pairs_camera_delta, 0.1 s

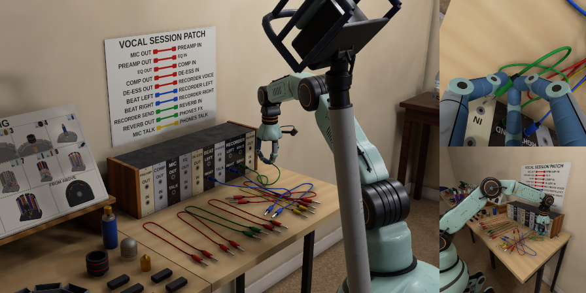R 185 54 1955, 2 94 33, -60 27 -75, 5, tips 0 -15 146, 6 6 143, -6 6 144. Base. Camera 782, 0 -94 -33

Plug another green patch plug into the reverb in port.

position x=-14 y=+8 z=+13 rotation rx=-0.1 ry=-6.0 rz=-1.6 grip=+15 thumb thumb_x=+1 thumb_y=+30 thumb_z=-21 index index_x=-17 index_y=-22 index_z=-18 middle middle_x=+9 middle_y=-24 middle_z=-15 | base forward=+0 left=+0 turn_left=+0.0
